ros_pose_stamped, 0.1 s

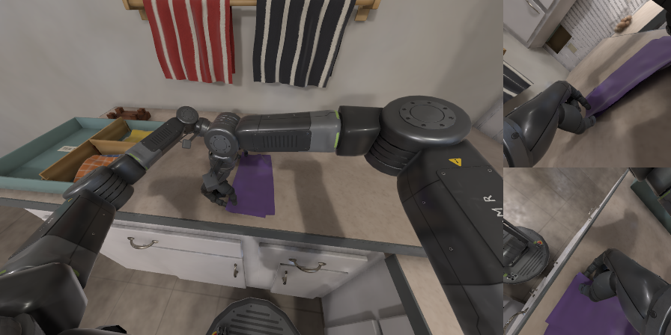R 358 118 23, 1 -43 -90, -1 90 -43, 6, tips 15 32 124, 15 62 125, 6 44 73, -10 41 64, -22 40 58. L 575 121 25, 10 -43 -90, -1 90 -43, 6, tips 15 -32 124, 16 -62 126, 6 -44 74, -10 -40 66, -21 -39 59. Base. Head 8 42. Camera 93 14 431, 71 10 -69, 14 -99 0
right_pose: {position: {x: 0.3580, y: 0.1179, z: 0.0234}, orientation: {x: -0.006, y: 0.976, z: -0.218, w: 0.002}}
right_gripper: {position: 0.0060}
right_thumb: {thumb_x: 0.0149, thumb_y: 0.0317, thumb_z: 0.1245}
right_index: {index_x: 0.0153, index_y: 0.0616, index_z: 0.1254}
right_middle: {middle_x: 0.0061, middle_y: 0.0437, middle_z: 0.0733}
right_ring: {ring_x: -0.0099, ring_y: 0.0409, ring_z: 0.0640}
right_little: {little_x: -0.0217, little_y: 0.0395, little_z: 0.0583}
left_pose: {position: {x: 0.5747, y: 0.1208, z: 0.0247}, orientation: {x: -0.016, y: 0.974, z: -0.219, w: 0.047}}
left_gripper: {position: 0.0059}
left_thumb: {thumb_x: 0.0151, thumb_y: -0.0318, thumb_z: 0.1245}
left_index: {index_x: 0.0156, index_y: -0.0617, index_z: 0.1255}
left_middle: {middle_x: 0.0060, middle_y: -0.0437, middle_z: 0.0743}
left_ring: {ring_x: -0.0097, ring_y: -0.0403, ring_z: 0.0657}
left_little: {little_x: -0.0212, little_y: -0.0389, little_z: 0.0594}
base: {forward: 0.0000, left: 0.0000, turn_left: 0.000}
head: {pan: 0.139, tilt: 0.732}

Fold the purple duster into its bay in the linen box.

right_pose: {position: {x: 0.3579, y: 0.1183, z: 0.0241}, orientation: {x: -0.006, y: 0.976, z: -0.218, w: 0.002}}
right_gripper: {position: 0.0101}
right_thumb: {thumb_x: 0.0149, thumb_y: 0.0294, thumb_z: 0.1245}
right_index: {index_x: 0.0153, index_y: 0.0640, index_z: 0.1255}
right_middle: {middle_x: 0.0060, middle_y: 0.0437, middle_z: 0.0740}
right_ring: {ring_x: -0.0099, ring_y: 0.0409, ring_z: 0.0658}
right_little: {little_x: -0.0214, little_y: 0.0396, little_z: 0.0586}
left_pose: {position: {x: 0.5749, y: 0.1212, z: 0.0254}, orientation: {x: -0.016, y: 0.974, z: -0.220, w: 0.046}}
left_gripper: {position: 0.0100}
left_thumb: {thumb_x: 0.0151, thumb_y: -0.0301, thumb_z: 0.1245}
left_index: {index_x: 0.0152, index_y: -0.0635, index_z: 0.1254}
left_middle: {middle_x: 0.0057, middle_y: -0.0437, middle_z: 0.0741}
left_ring: {ring_x: -0.0098, ring_y: -0.0404, ring_z: 0.0652}
left_little: {little_x: -0.0210, little_y: -0.0390, little_z: 0.0595}
base: {forward: 0.0000, left: 0.0001, turn_left: 0.000}
